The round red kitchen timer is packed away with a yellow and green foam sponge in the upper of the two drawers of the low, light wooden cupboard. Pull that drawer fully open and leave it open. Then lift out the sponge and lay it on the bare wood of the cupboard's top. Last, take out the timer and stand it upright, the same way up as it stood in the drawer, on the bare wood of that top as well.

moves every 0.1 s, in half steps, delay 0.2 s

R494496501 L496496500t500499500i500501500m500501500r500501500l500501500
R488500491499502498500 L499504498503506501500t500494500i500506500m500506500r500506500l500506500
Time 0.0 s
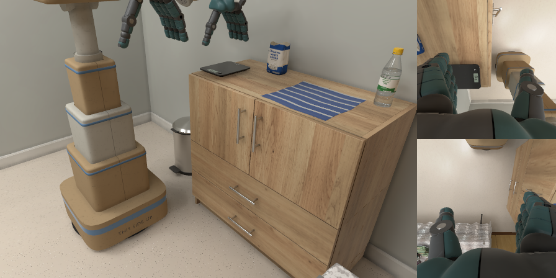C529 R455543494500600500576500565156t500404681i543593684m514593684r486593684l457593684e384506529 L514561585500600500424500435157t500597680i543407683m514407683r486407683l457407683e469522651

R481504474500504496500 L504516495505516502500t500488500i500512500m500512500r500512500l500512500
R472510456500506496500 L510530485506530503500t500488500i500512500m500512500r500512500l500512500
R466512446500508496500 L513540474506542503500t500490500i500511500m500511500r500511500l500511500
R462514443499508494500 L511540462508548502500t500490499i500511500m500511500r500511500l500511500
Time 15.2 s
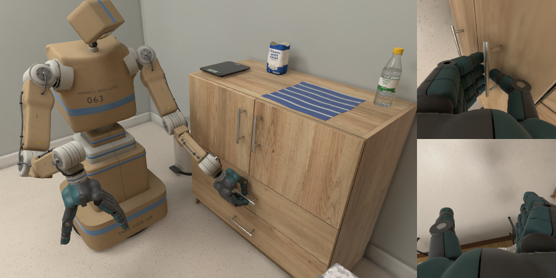C529 R404687436516598487590491544156t500404681i543593684m514593684r486593684l457593684e334659490 L537732533557579522561441553007t500519681i543487684m514487684r486487684l457487684e455663587

Lt500481491i500508496m500508496r500507496l500507496
L501494502t500473487i500511495m500511495r500511495l500511495
L493494495t500475488
L481494485
L464494472
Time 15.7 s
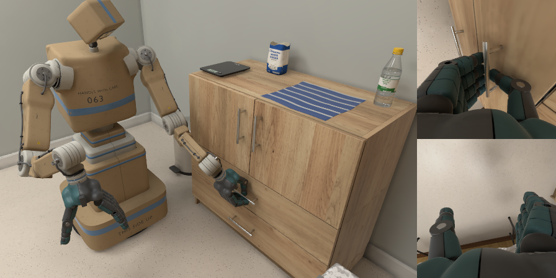C529 R404687436516598487590492544156t500404681i543593684m514593684r486593684l457593684e334659490 L538733533557579522562441552003t500517680i543488683m514488683r486488683l457488683e455663587

L447492456r500509496
L429492441494498501500
L416492430492498502500
L415492428492498502500
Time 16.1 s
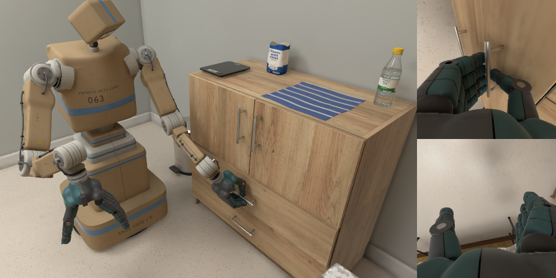C529 R404687437516598486590492544156t500404681i543593684m514593684r486593684l457593684e334659490 L534733529557579523562440552003t500519681i543490683m514490683r486490683l457490683e453662585

L421492434
L434492445
L446492454493500499500
L462490468
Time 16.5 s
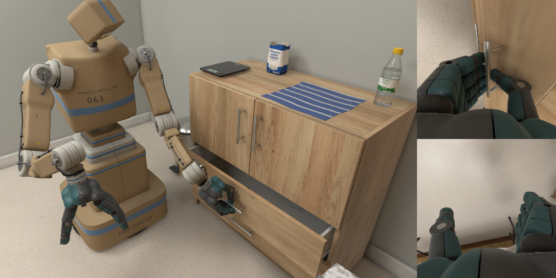C529 R403687436516598487590492544156t500404681i543593684m514593684r486593684l457593684e333659490 L519733517555580522563442552003t500519680i543490683m514490683r486490683l457490683e447660576

L476490481494498501500
hold
hold
R498496501 L494494497497498499500
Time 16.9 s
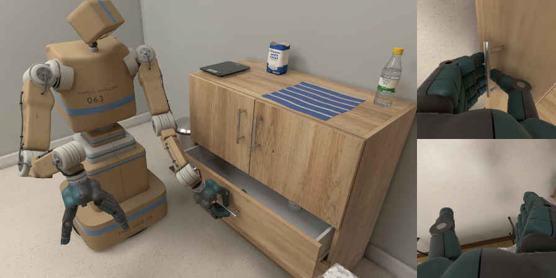C529 R404687436516598487590492544156t500404681i543593684m514593684r486593684l457593684e334659490 L514733513555581522564443552003t500519680i543490683m514490683r486490683l457490683e444658573

L498498501499500498500t500480491i500506497m500506497r500506497l500506497
L497498504497500499500t500493498i500502499m500502499r500502499l500502499
Lt500501500i500499500m500499500r500499500l500499500
Lt500502500i500499500m500499500r500499500l500499500
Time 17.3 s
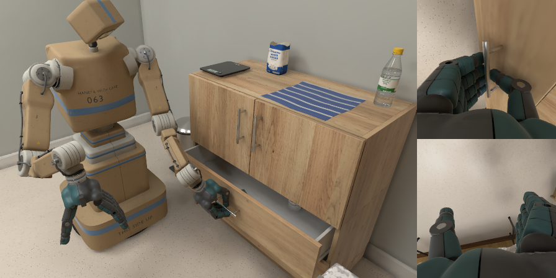C529 R403687436516598487590491544156t500404681i543593684m514593684r486593684l457593684e333659490 L515733513555581522564443551002t500518680i543490683m514490683r486490683l457490683e445657572

L496498502t500503500i500498500m500498500r500498500l500498500
Lt500502500i500498500m500498500r500498500l500497500
Lt500505500i500493500m500493500r500493500l500492500
Lt500507499i500491500m500491500r500491500l500491500
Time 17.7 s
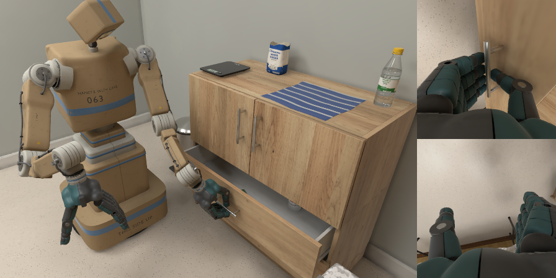C529 R404687436516598487590491544156t500404681i543593684m514593684r486593684l457593684e334659490 L514733513555581521564443552008t500522681i543488683m514488683r486488683l457488683e444658573

L499494503i500492500m500492500r500492500l500492500
Lt500502500
L499492503t500501500i500496500m500496500r500496500l500496500
L496476500495500503500t500507500i500491500m500491500r500491500l500491500
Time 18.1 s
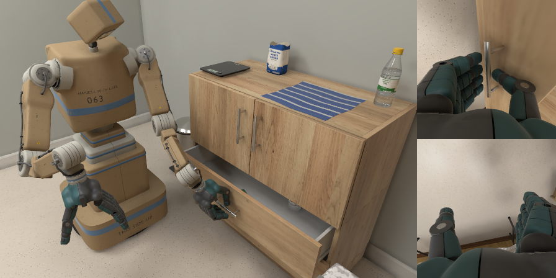C529 R404687436516598487590491544156t500404681i543593684m514593684r486593684l457593684e334659490 L514733513555581521564444552022t500527680i543479683m514479683r486479683l457479683e444658573

L492458498490498507500t500515500i500486500m500486500r500486500l500486500
L491444496488498511500t500515500i500485500m500485500r500485500l500485500
L493432495487498514500t500512500
L496420497491496516500t500510500
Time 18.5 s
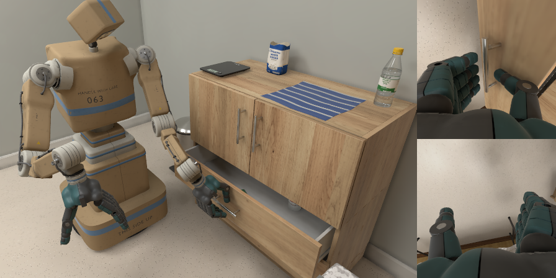C529 R404687436516598487590491544156t500404681i543593684m514593684r486593684l457593684e334659490 L513727512551584517565449555040t500534680i543468683m514468683r486468683l457468683e444660575

L503410501493496520500t500508500
L509400504493494524500t500507500
L514396508494494526500
L529414523494494531500t500503500
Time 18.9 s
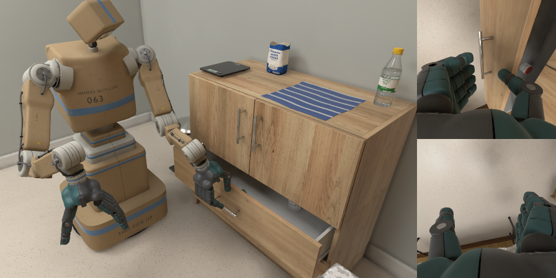C529 R404687436516598487590491544156t500404681i543593684m514593684r486593684l457593684e334659490 L512707511537592511571465561056t500543680i543461683m514461683r486461683l457461683e451659578

L542440536493496533500t500499500
L553478544493496533500t500497500
L552510545492496532500
L534542534495498521500
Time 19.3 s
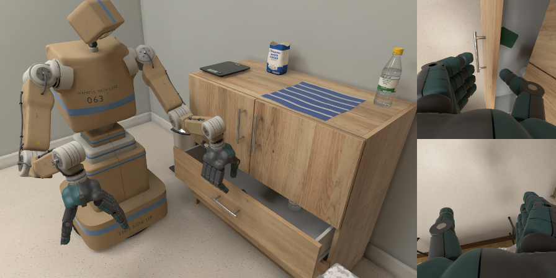C529 R404687436516598487590491544156t500404681i543593684m514593684r486593684l457593684e334659490 L518695516518598507575482564059t500545680i543461683m514461683r486461683l457461683e464653581

L517564518
L504574507
L496570502
L489554497
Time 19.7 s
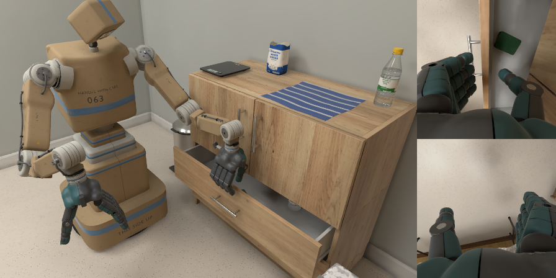C529 R404687436516598487590492544156t500404681i543593684m514593684r486593684l457593684e333659490 L525706521504600505576494565057t500543680i543461683m514461683r486461683l457461683e473648586

L484534491497500499500
L477514483
L470502478496500502500
L457494467496500505500
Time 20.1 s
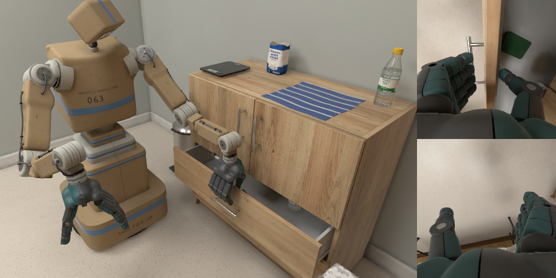C529 R404687436516598487590492544156t500404681i543593684m514593684r486593684l457593684e334659490 L523717520505600504576494565057t500543680i543461683m514461683r486461683l457461683e470651585

L442494452495500507500t500494500
R500498500 L426496440493502508500t500487499
R497498499 L417496431491502509500t500480499
L416496430491502509500t500475498
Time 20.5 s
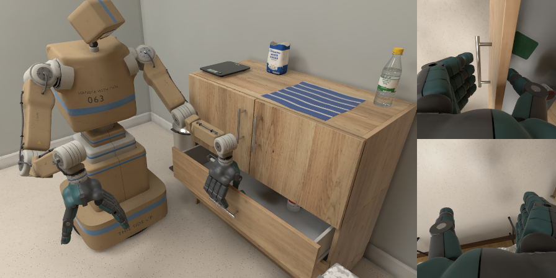C529 R404687436516598486590492544156t500404681i543593684m514593684r486593684l457593684e334659490 L516717514503600503575496566072t500559681i543461683m514461683r486461683l457461683e468651582

L419496435491502509500t500472498
R501496502 L423494437490502510500t500471497
L424494436490502510500t500472496
L423494437491502509500t500474496
